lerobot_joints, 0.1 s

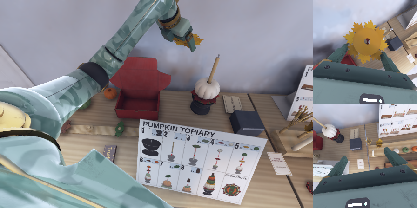R joints 89 61 -76 84 -104 72 -34, 598 -346 1209, 53 36 -76, 57 -82 0, 110. L joints 59 30 -26 92 83 -117 -128, 612 258 1194, 56 -15 -81, -25 -97 0, 97. Torso joints 444. Base. Head 33 50. Camera 99 42 1477, 54 35 -77, 54 -84 0
{"right_j1.pos": 88.7, "right_j2.pos": 61.3, "right_j3.pos": -75.7, "right_j4.pos": 84.1, "right_j5.pos": -104.2, "right_j6.pos": 71.8, "right_j7.pos": -33.9, "right_grip.pos": 100, "left_j1.pos": 59.0, "left_j2.pos": 29.8, "left_j3.pos": -25.5, "left_j4.pos": 91.9, "left_j5.pos": 82.7, "left_j6.pos": -117.3, "left_j7.pos": -128.2, "left_grip.pos": 88, "t1.pos": 443.6, "forward.pos": 0.0, "left.pos": 0.0, "turn_left.pos": 0.0, "pan.pos": 33.0, "tilt.pos": 49.9}

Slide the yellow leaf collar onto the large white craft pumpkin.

{"right_j1.pos": 88.7, "right_j2.pos": 61.3, "right_j3.pos": -75.7, "right_j4.pos": 84.1, "right_j5.pos": -104.2, "right_j6.pos": 71.8, "right_j7.pos": -33.9, "right_grip.pos": 100, "left_j1.pos": 57.4, "left_j2.pos": 29.8, "left_j3.pos": -25.6, "left_j4.pos": 92.2, "left_j5.pos": 81.1, "left_j6.pos": -115.4, "left_j7.pos": -129.3, "left_grip.pos": 77, "t1.pos": 443.6, "forward.pos": 0.1, "left.pos": -0.1, "turn_left.pos": 0.0, "pan.pos": 32.9, "tilt.pos": 49.9}
